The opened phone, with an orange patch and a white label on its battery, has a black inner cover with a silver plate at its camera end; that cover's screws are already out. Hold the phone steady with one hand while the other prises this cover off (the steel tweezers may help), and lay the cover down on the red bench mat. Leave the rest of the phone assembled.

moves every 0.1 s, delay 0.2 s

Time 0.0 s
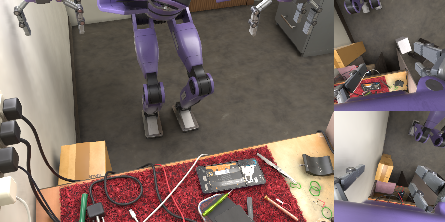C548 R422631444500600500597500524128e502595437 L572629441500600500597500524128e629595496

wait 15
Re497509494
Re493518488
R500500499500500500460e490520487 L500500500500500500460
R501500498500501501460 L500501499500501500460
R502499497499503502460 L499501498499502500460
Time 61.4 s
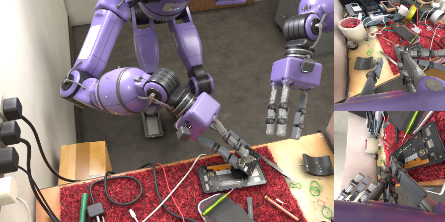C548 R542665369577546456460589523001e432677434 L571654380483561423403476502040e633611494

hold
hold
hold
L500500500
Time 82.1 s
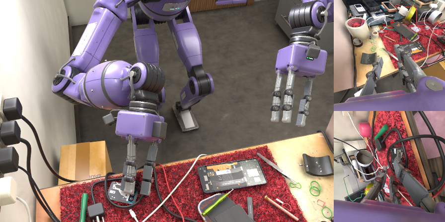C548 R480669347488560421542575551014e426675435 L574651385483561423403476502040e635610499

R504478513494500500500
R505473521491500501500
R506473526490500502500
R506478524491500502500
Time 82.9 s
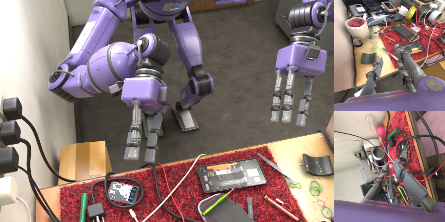C548 R482654360488546412540583538014e423673436 L574651385483561423403476502040e636610499

hold
hold
hold
hold
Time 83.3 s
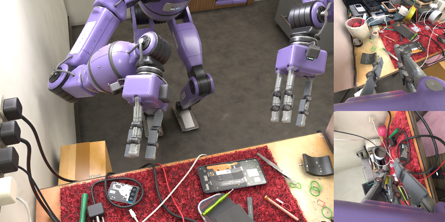C548 R482653361487544411540585536014e423673436 L574651385483561423403476502040e635610499

hold
hold
hold
hold
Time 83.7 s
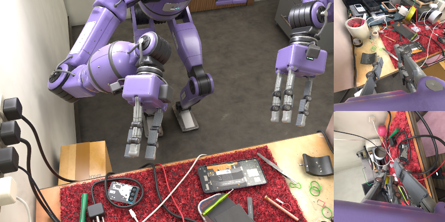C548 R482653361487544411540585536014e423673436 L574651385483561423403476502040e635610499

hold
hold
hold
hold
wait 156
done
